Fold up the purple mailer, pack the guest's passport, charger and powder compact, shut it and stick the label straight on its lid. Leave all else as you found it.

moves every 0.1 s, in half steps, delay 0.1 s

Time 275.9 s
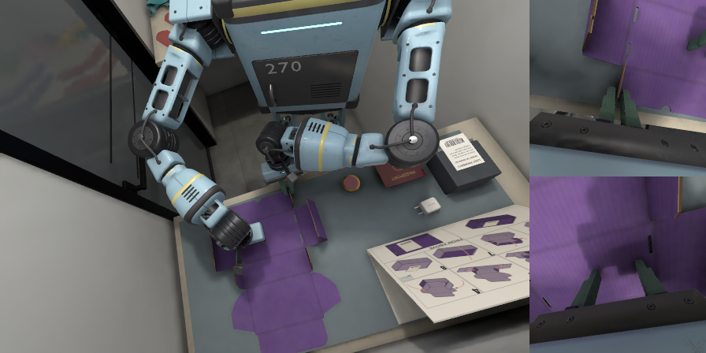C564 R457697277499600500403499477058e407626333 L488688312509593464403500476010e558629314

hold
L499498496500500500497
hold
hold
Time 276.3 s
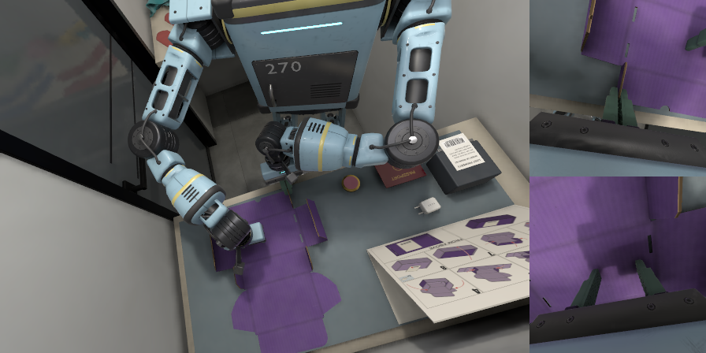C564 R457697277499600500403499477058e407626333 L488688312508593464403499476002e558629314

hold
L503496492503500499500
L504490489506500500506
L505482480510500501500
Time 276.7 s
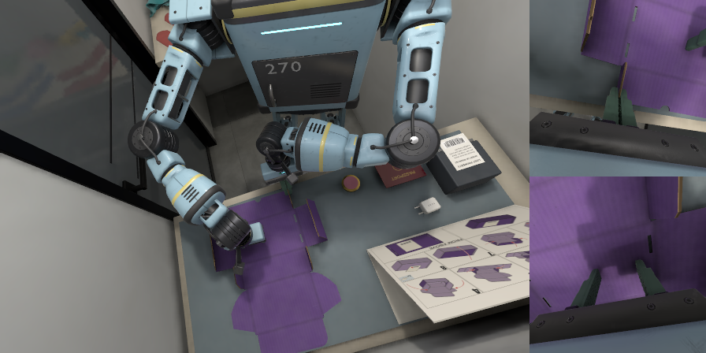C564 R457697277499600500403499477058e407626333 L488688312508594465403499476002e558629314

L507476473514500503500
L506472464518500504500e523478489
L507472456520500505506
L508476448521500505500
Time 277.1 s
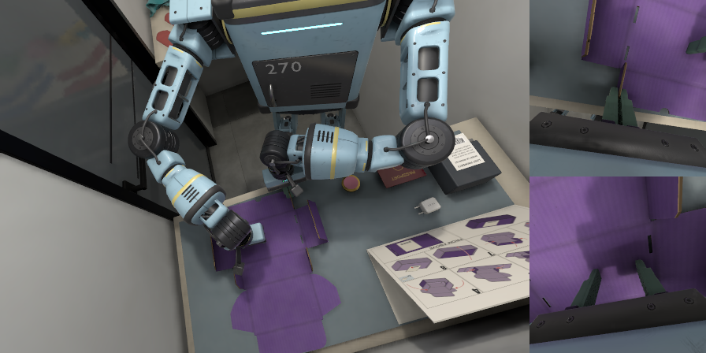C564 R457697277500600499402500478058e407626333 L490684307504598482403500477003e564626312

L510484442521498505500
L511492440521496505500
L511502440521496505500
L509512444521498505500
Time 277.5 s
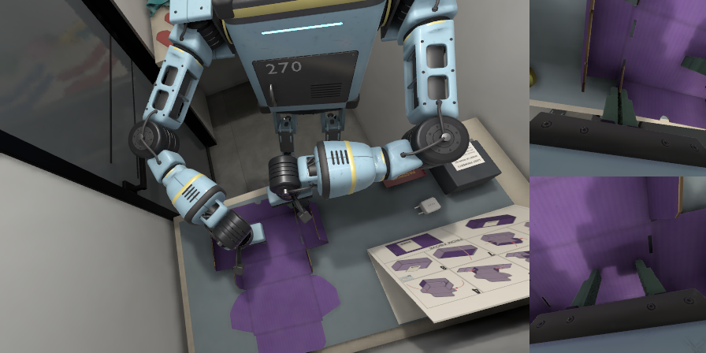C564 R457697277500600499402499478058e407626333 L492682297499600501403500477003e568626312

L507520450520498505500
L507524458516498503500
L504526465513498505500
L502524475508498503500
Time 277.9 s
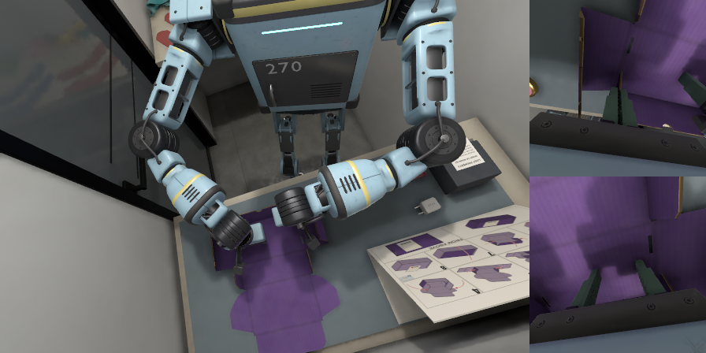C564 R457697277500600499402499478058e407626333 L494685290496598517403500477003e566628312

L502518484502498501500
L498508495494498498523
L497500503488500498500
L499480497488500498500
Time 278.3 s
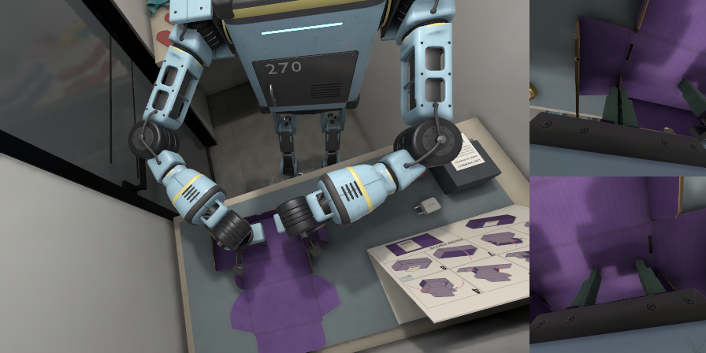C564 R457697277500600499402499478058e407626333 L494686290496599515403500476018e566628313

L505446474e506464489
L510442448499500502500e500458487
L515466427501500504500e496470492
L519492416501500504500
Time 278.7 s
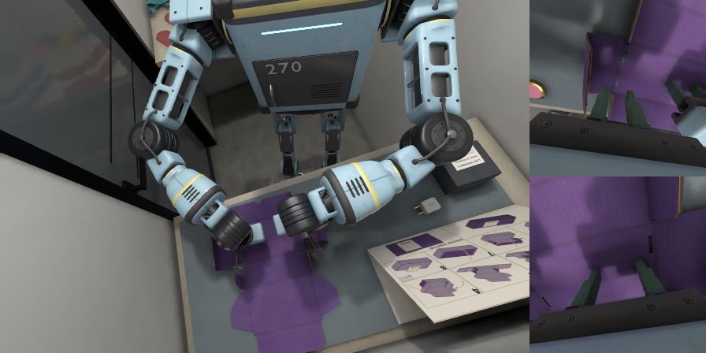C564 R457697277500600499402499478058e407626333 L496676281495599513403498476026e566622310

L523502406498500506500
L522510408498500506500
L519510416500500506500
L516510425
